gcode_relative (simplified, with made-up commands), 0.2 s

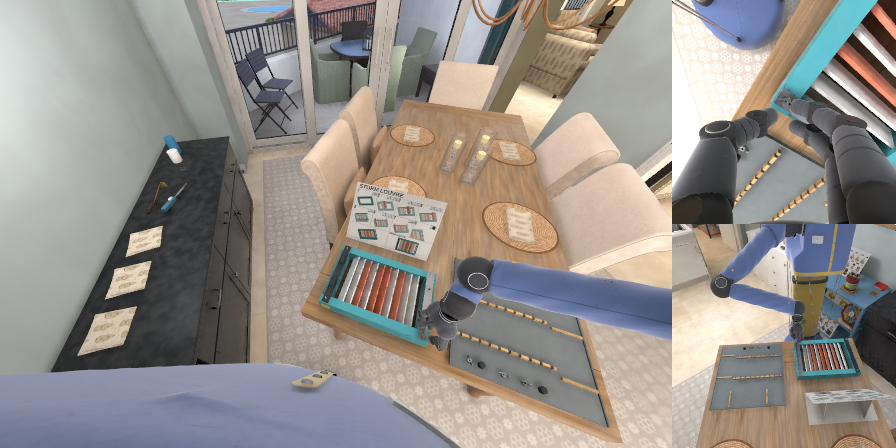R 466 -202 115, 0 -1 -100, 86 52 0, 14, tips 0 -19 177, 15 18 178, -15 18 178. Base. Camera 130 21 976, 61 23 -76, 35 -94 0

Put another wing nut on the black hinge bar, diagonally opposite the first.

G91 G1 X-1.7 Y-21.0 Z6.9 A0.3 B0.0 C-2.6 S36.0
M100 (thumb) 0.0 -9.0 0.1
M100 (index) 0.0 9.5 -0.1
M100 (middle) 0.0 9.2 0.0
M100 (base) 0.0 -0.1 -0.1
